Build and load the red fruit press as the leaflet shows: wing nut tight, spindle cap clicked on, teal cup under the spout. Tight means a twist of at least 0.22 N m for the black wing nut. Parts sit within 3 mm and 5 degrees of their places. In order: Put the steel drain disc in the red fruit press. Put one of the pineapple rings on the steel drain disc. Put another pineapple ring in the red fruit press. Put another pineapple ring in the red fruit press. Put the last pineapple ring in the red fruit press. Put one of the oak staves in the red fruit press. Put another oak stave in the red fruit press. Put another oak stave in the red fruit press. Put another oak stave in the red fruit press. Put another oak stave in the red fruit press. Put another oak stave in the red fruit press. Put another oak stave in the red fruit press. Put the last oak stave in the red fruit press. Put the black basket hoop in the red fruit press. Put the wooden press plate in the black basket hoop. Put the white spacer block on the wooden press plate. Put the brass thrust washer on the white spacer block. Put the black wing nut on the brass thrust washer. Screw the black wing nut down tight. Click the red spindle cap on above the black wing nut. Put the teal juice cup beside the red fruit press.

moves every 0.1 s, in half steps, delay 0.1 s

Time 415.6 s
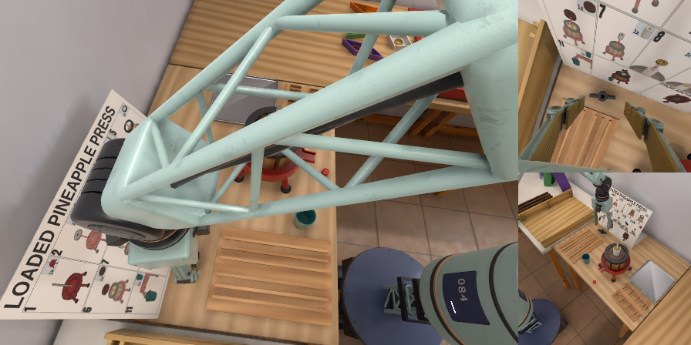C563 R472647274502600501486500599099e557483262

R501516498
R502506501499500504500
R500500500
hold
R500502500
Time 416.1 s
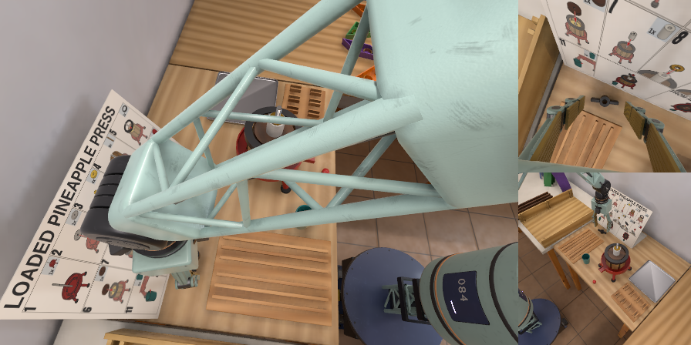C563 R471651273500600500484500599099e556485262

R500516500
R500532500
R500542500
R500538500
R500528500
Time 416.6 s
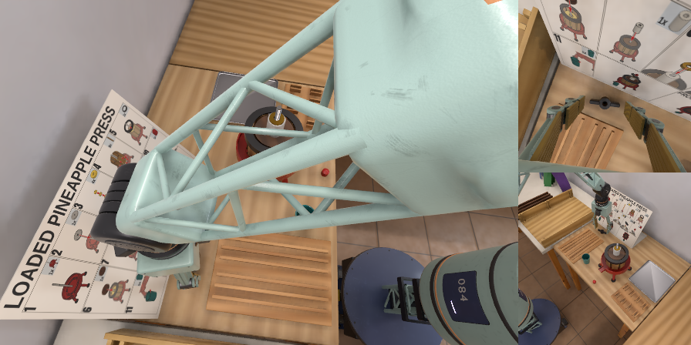C563 R471657273500600500484500599099e553488262

R500518500500500500468
hold
R500500500
hold
hold
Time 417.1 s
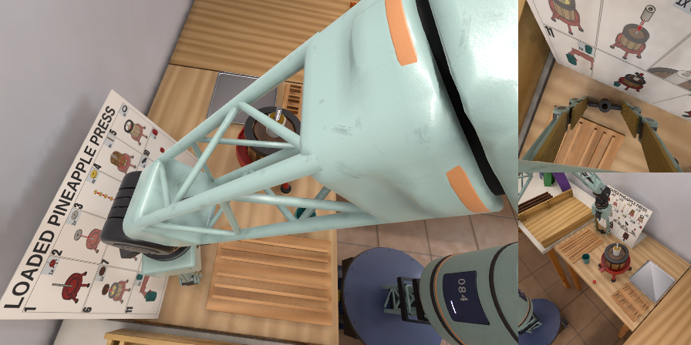C563 R471661273500600500484500599079e551491263

hold
R500498500
R500484500
R503466505500498500500
R516442521500484500500
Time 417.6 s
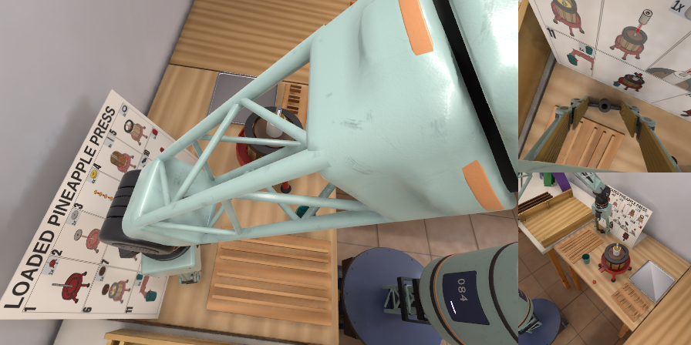C563 R471659273500600500484500599078e552490262

R529428543500470500500
R544416563498460499500
R552414575498452499500
R554414579500448497500
R552412578501448496500
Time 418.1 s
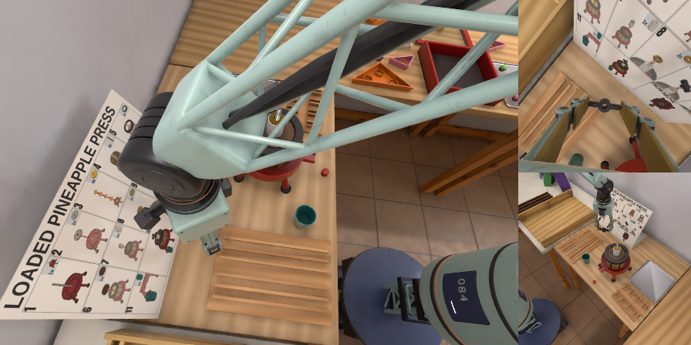C563 R481639287498600499451499587078e566475269

R552412578502448494500
R552412578501448496500
R554412579501448496500
R554414579501448496500
R552414578503448497500
